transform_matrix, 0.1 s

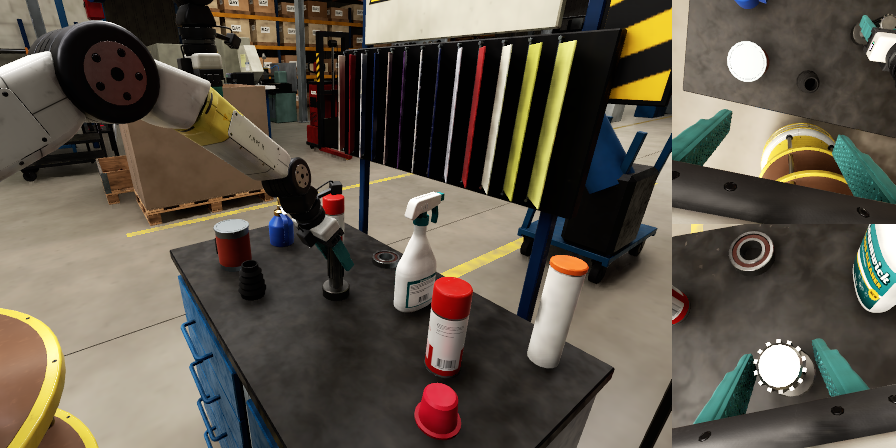R 827 91 96, 50 6 -86, 11 -99 0, 62. L 622 278 401, 0 0 -100, 0 -100 0, 110. Camera 389 -540 514, 52 76 -39, 82 -57 -1
right matrix: 0.858 0.112 0.501 0.827 0.097 -0.994 0.056 0.091 0.504 0.000 -0.864 0.096; gripper: 0.062
left matrix: 1.000 0.000 -0.002 0.622 0.000 -1.000 -0.001 0.278 -0.002 0.001 -1.000 0.401; gripper: 0.110

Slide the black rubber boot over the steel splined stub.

right matrix: 0.858 0.112 0.501 0.811 0.097 -0.994 0.056 0.089 0.504 0.001 -0.864 0.123; gripper: 0.065
left matrix: 1.000 0.000 -0.001 0.622 0.000 -1.000 0.000 0.278 -0.001 0.000 -1.000 0.402
